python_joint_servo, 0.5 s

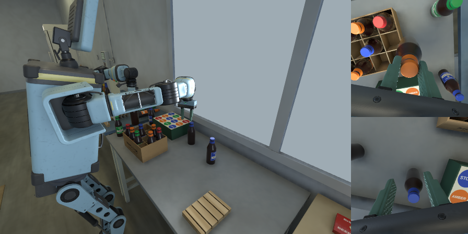R joints 107 14 -104 52 101 -88 12, 600 -153 987, -9 -6 -99, -42 91 -1, 47. L joints 105 44 -84 118 97 -98 50, 383 183 1052, -9 3 -100, 41 91 0, 28. Torso joints 487. Base. Camera -25 -883 1444, 54 73 -42, 80 -60 -3
right.servo_j([1.872, 0.240, -1.807, 0.912, 1.756, -1.528, 0.216])
right.gripper.move(0.047)
left.servo_j([1.829, 0.769, -1.473, 2.064, 1.693, -1.714, 0.881])
left.gripper.move(0.028)
torso.move(0.487)
base.move(0.000, 0.000, 0.000)

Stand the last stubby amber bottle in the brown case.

right.servo_j([1.874, 0.241, -1.807, 0.914, 1.756, -1.527, 0.217])
left.servo_j([1.823, 0.630, -1.468, 2.068, 1.697, -1.703, 1.025])
left.gripper.move(0.001)
